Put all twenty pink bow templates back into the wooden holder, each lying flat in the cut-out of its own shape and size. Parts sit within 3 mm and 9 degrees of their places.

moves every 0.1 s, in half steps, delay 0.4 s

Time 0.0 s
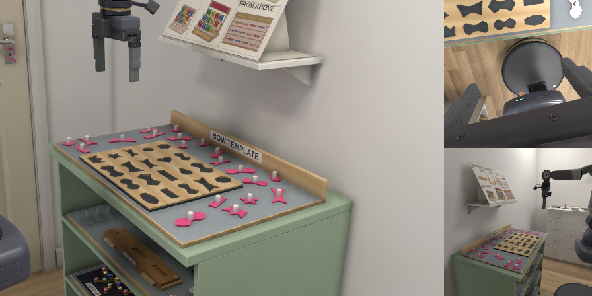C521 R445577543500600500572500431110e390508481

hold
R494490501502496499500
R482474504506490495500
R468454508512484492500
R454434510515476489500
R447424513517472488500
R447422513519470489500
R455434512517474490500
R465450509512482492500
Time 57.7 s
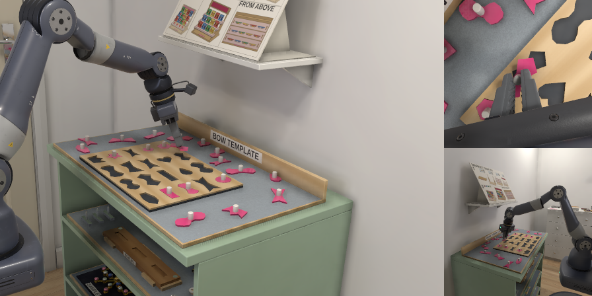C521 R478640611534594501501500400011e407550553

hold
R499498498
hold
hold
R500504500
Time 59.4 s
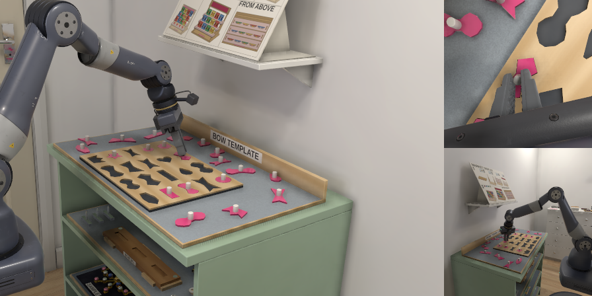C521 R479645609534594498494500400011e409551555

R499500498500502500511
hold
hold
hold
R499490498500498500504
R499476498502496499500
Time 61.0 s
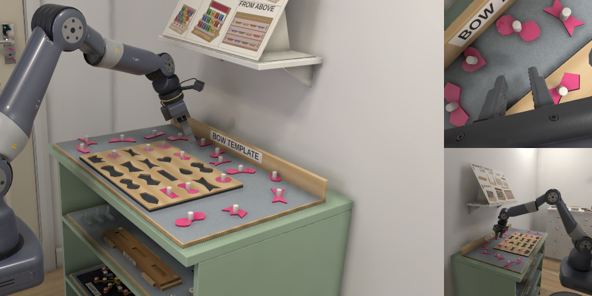C521 R487640629542590511525500403030e413558563

R503502507
R501500502500498500500
hold
hold
R498498496502500499500
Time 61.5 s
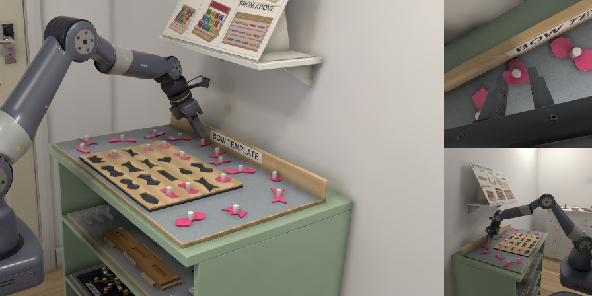C521 R491641642545587522544500410030e416562567

hold
hold
R505512502500500500496
R511524504500500500490
R511524504
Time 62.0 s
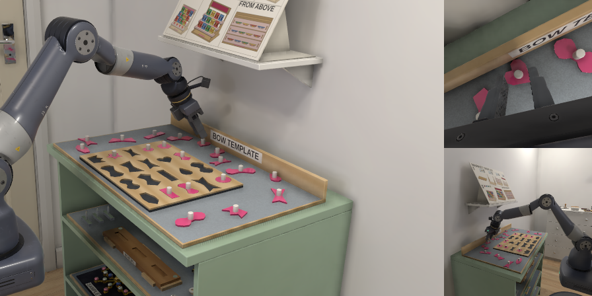C521 R491641642545586523545500411030e415562567

R505514502
R502506499
hold
hold
R499498498500500500487
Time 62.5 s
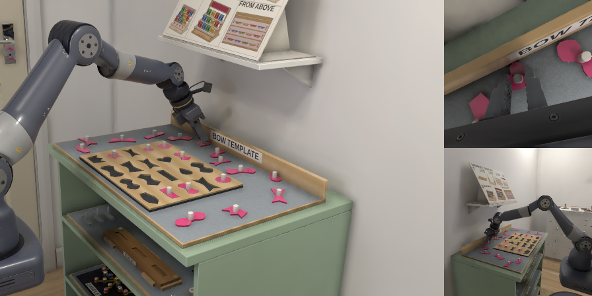C521 R493646643545587522545500411020e418565569

hold
hold
hold
hold
hold
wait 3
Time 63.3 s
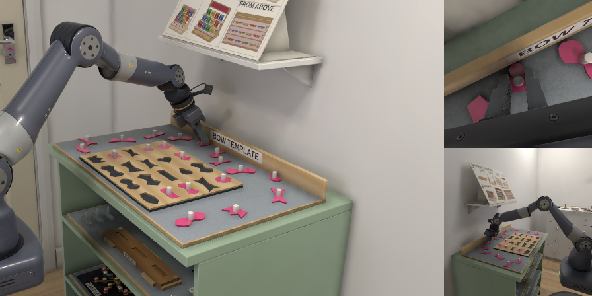C521 R494647643545587522545500411013e418565569

hold
R498490496500498500500
R498478496500494500500
R492468488500486500500
R484466474500476500500
R477470460502468499500
R469478446500466500500
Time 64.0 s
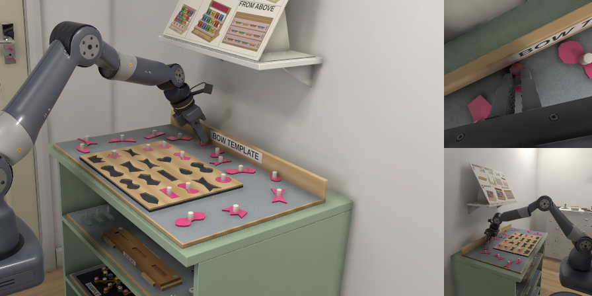C521 R493644643544587524548500412011e417564568

R462488436500466500500
R461494434501468502500
R461498434500466500500
R461498434498466501500
R462498436498466501500
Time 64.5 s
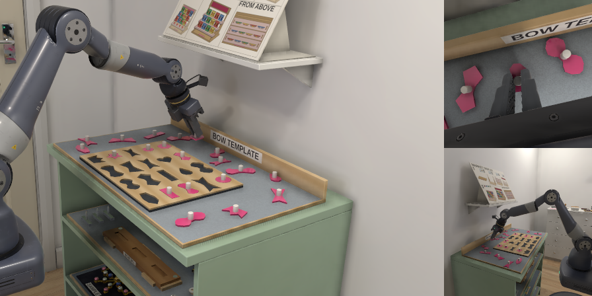C521 R486638632536586535570500428011e412553555

R460498437500466500500
R461500439500466500500
R465502441500464500500
R471508452500466500500
R478514462498472501500
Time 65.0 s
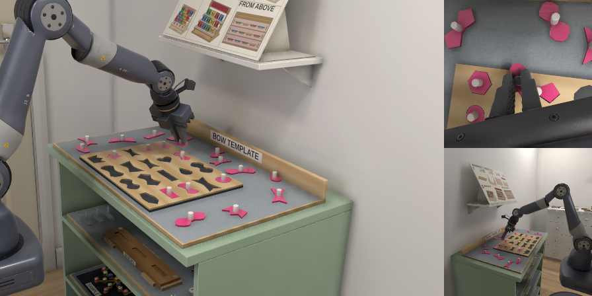C521 R474638613522586546590500457011e406545542

R484516474498480501500
R491514484499486498500
R496512491499492498500
R499504498500496500500
R500500500
